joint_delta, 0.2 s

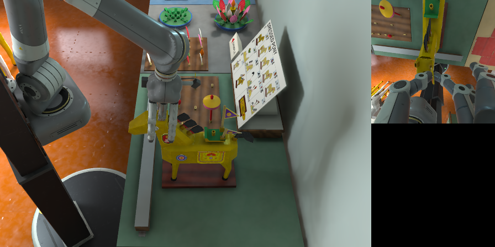R joints 54 6 3 114 -21 82 47, 322 -300 430, -6 15 -99, -54 -84 -10, 0, tips 0 -12 175, 30 95 176, 0 7 178, -30 96 176. Torso joints 824. Base. Camera -23 -949 1266, 35 52 -78, 82 -57 -1

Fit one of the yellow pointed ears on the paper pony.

R502504499497502501495500t500519490i500500500m500471484r500499501 B500500500
